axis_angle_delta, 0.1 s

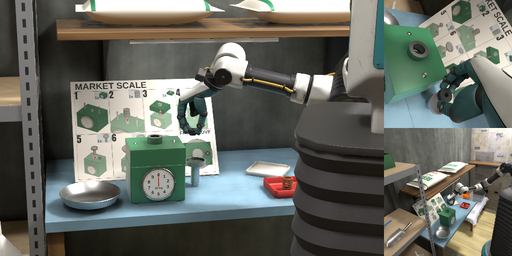R 478 -459 179, 0 0 -100, 93 -37 0, 18, tips 15 29 124, 24 62 125, 6 62 125, -10 43 56, -22 42 51. Base. Camera 62 1148 620, 24 -94 -26, -97 -25 1

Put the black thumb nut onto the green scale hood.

position: 3.1 2.6 2.0; rotation: -0.01 0.02 1.00 7.1; gripper: 0.4; thumb: 0.2 2.4 -0.9; index: -0.3 -1.2 -0.4; middle: -0.1 -1.2 -0.5; ring: 0.0 0.0 0.0; little: 0.1 0.0 0.0
base: 0.0 0.0 0.0
